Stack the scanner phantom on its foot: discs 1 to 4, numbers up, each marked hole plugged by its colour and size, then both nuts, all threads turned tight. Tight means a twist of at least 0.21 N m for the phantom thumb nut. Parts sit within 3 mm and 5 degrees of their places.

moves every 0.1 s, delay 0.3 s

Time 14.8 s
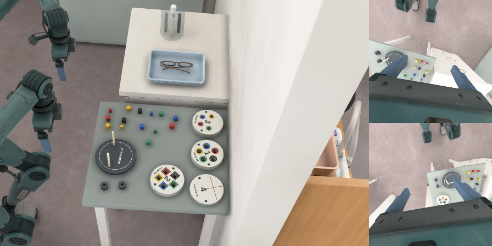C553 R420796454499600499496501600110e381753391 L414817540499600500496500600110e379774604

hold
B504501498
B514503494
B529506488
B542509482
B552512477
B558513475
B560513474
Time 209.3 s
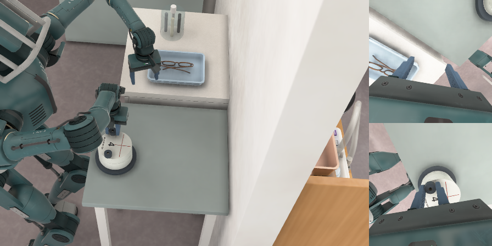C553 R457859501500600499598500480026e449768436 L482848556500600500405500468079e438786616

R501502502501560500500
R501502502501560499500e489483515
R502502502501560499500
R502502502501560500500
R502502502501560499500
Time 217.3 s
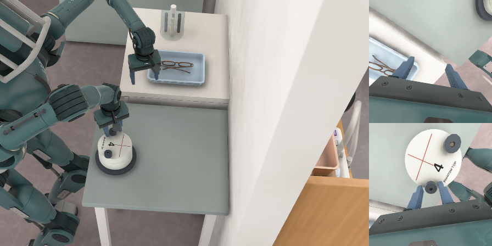C553 R457860502500600500415500447038e439753450 L482848556500600500405500468079e438786616

R500500499500441500500
R500501500499441500500e510516488
R500501500499441500500
R500500500500441500500
R501500500500441500500
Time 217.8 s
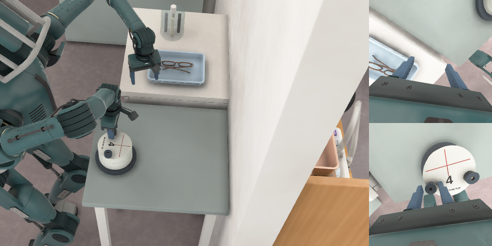C553 R457859502500600500498500400038e445760442 L482848556500600500405500468079e438786616

R500500499500441499500e505511492
R500500500500441499500
R500500500500441500500
R500500500499441500500
R500500500500441500500
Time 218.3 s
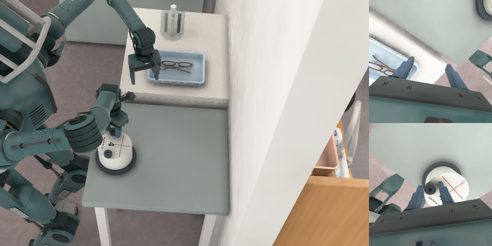C553 R457860502500600500588500452038e449768436 L482848556500600500405500468079e438786616

R500500500500440500500e503510495
R500500500500440500500
R500500500500441499500
R500501500500441499500
R500500500499440500500e502507498
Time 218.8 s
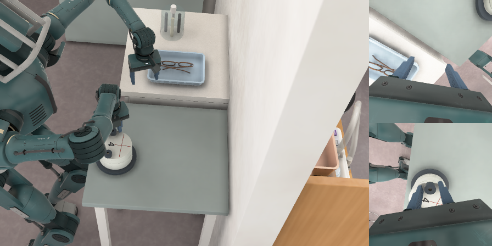C553 R457860502500600500583500556038e451775432 L482848556500600500405500468079e438786616

R500500500499440500500
R500500500500441500500
R500500500500441500500
R500500500500441499500e501505498
R500500500500441499500
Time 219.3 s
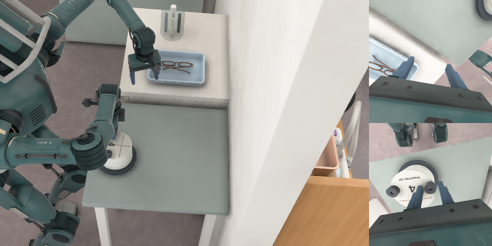C553 R457859502500600500487500599038e453780431 L482848556500600500405500468079e438786616

R500500500499454500483
R500501500499478500500
R500500500500494500500
hold
hold
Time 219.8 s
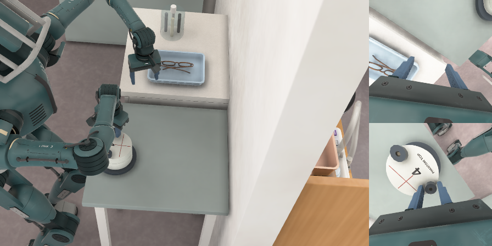C553 R457860502500600500412500547030e453785429 L482848556500600500405500468079e438786616

R500500500500500500493
R500500500500513500504
R500500500500537500500
R500500500500553500500
R500500500500558500500e498490502
R500500500501559500500
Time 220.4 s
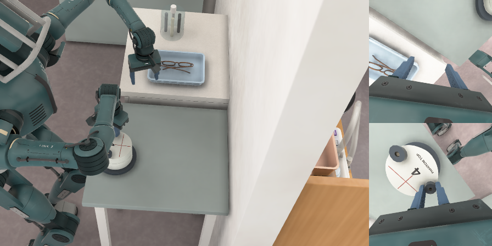C553 R457860502500600500419500558026e453785429 L482848556500600500405500468079e438786616

R500500500501559500500
R500500500501559500500e498491503
R500500500501559500500
R500500501501559500500
R500500501501560500500e497489504
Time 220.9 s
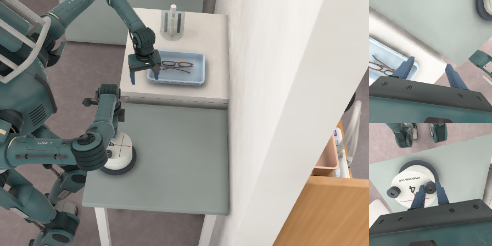C553 R457860502500600500512500599026e453781431 L482848556500600500405500468079e438787616

R500500501501560500500
R500500501501559500500
R500500501501559500500e496488505
R500500502501559500500
R501500502501559500500
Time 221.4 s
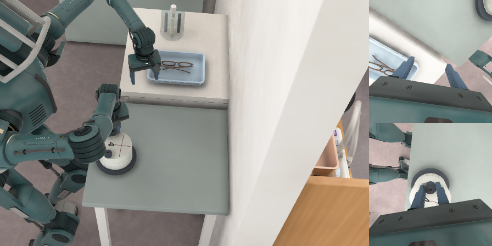C553 R457860501500600499594501535026e451775433 L482848556500600500405500468079e438786616

R501500502501559499500
R501500502501559499500e493485508
R501500502501559499500
R501500502501560499500
R501500501501560499500e491483512
